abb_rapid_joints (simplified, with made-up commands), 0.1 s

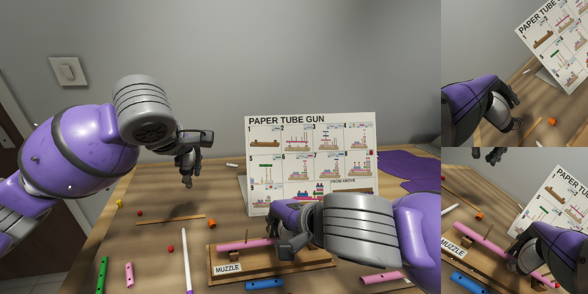R joints 106 50 -84 137 44 -80 74, 441 -85 78, 2 2 -100, 97 25 2, 9, tips 16 34 124, 24 58 126, 6 58 125, -10 43 56. L joints 97 39 -48 124 51 -108 61, 502 122 186, 0 0 -100, -100 1 0, 27, tips 15 -26 124, 23 -68 126, 6 -68 125, -10 -40 66. Torso joints 370. Base. Head 7 30. Camera 194 12 454, 86 11 -50, 13 -99 0
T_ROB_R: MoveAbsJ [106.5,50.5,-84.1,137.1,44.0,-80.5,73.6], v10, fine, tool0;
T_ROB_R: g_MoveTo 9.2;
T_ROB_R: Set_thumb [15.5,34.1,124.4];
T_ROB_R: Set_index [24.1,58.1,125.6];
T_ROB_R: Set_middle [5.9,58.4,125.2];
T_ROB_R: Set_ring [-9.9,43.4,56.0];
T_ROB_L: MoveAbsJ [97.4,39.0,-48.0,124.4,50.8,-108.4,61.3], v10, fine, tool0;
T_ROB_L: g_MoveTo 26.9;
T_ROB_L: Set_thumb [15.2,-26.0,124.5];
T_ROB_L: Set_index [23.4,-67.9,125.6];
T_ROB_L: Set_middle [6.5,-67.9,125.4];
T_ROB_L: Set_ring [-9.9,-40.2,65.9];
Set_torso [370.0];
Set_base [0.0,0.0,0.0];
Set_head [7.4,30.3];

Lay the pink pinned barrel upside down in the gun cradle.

T_ROB_R: MoveAbsJ [105.7,50.3,-84.5,136.9,42.8,-80.2,73.8], v40, fine, tool0;
T_ROB_R: g_MoveTo 0.0;
T_ROB_R: Set_thumb [17.2,47.1,120.4];
T_ROB_R: Set_index [22.8,51.4,123.4];
T_ROB_R: Set_middle [6.1,53.1,122.4];
T_ROB_R: Set_ring [-9.8,43.0,56.0];
T_ROB_L: g_MoveTo 27.1;
T_ROB_L: Set_thumb [15.2,-25.6,124.7];
T_ROB_L: Set_middle [6.4,-67.3,125.4];
T_ROB_L: Set_ring [-9.9,-40.5,65.7];
Set_base [-0.2,0.1,0.0];
